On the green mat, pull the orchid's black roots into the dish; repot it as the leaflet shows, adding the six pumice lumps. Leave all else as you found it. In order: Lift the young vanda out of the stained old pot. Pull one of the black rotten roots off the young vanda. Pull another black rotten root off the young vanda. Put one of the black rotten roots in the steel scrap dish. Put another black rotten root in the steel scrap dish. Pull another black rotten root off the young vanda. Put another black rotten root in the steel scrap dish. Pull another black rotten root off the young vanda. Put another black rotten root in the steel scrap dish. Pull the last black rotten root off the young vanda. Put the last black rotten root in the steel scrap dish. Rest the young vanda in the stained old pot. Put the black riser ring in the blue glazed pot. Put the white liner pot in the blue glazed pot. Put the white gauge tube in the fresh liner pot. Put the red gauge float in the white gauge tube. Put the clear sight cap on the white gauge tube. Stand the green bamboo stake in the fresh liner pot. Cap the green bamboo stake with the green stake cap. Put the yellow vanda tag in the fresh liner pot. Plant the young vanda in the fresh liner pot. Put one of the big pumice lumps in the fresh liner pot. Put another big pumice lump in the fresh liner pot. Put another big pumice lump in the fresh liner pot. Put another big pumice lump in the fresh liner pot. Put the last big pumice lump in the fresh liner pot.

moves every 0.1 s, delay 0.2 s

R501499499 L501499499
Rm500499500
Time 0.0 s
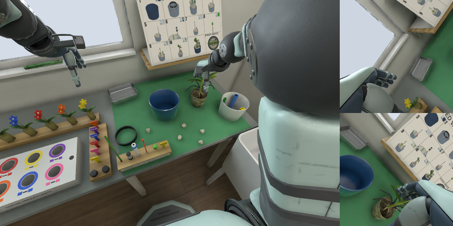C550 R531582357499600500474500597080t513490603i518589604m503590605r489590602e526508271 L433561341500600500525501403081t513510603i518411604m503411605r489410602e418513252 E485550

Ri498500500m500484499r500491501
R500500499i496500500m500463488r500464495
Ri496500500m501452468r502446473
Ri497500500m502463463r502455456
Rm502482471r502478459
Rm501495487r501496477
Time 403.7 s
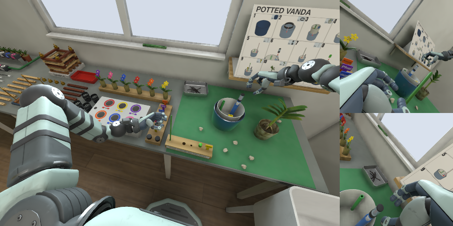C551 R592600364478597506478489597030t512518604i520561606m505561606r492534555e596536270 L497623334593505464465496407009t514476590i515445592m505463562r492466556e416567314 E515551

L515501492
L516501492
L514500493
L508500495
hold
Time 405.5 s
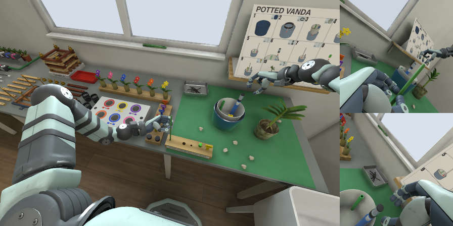C551 R592600364478597506478489597030t512518604i520561606m505561606r492534555e596536270 L504623331593505464465496407000t514471590i516454592m505463562r492466556e420568316 E515551

L500498499t500496500
L500491499t500496500i500501500
L500484499500499499500t500500499
L500488499t501497498i501504498m500500498r500500499
Lm500500497r500500497
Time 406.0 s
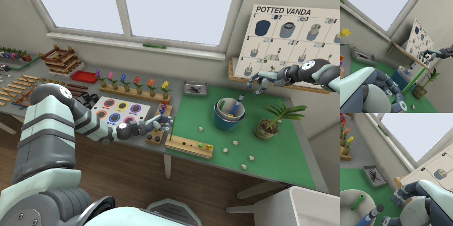C551 R592600364478597506478489597030t512518604i520561606m505561606r492534555e596536270 L505621331593504465465496407000t514466591i516456592m505463562r492466556e419565316 E515551

L500499499t500498499
Li500502499m500500497
Lr500500498
Lt500501500i499499500m500500499r500500499
L499500499t501506500i499492500m500500502r500500502
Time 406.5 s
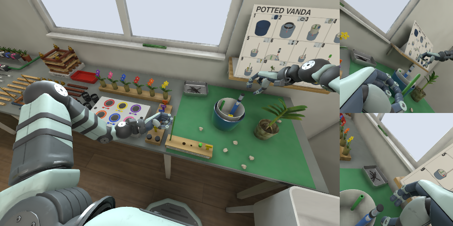C551 R592600364478597506478489597030t512518604i520561606m505561606r492534555e596536270 L505619331594504465465496406000t514467590i517458591m505463558r492466552e419565316 E515551

R500499499 Lt500509501i498488500m500500504r500500504
Lt500508500m500501503
Lt500505500m500500502
L499500499m500500501
L492503501
L485507504501501501500
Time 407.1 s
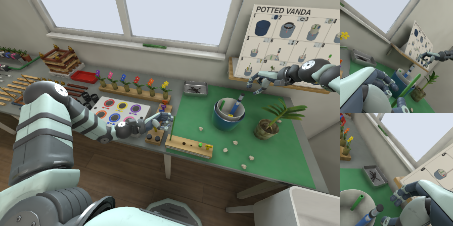C551 R592600365478597506478489597030t512518604i520561606m505561606r492534555e596536270 L504619331594504465465496406008t514475591i515446591m505464562r492466556e419565316 E515551

L482508505
L483507505
L490504502
L497501500
L500500499
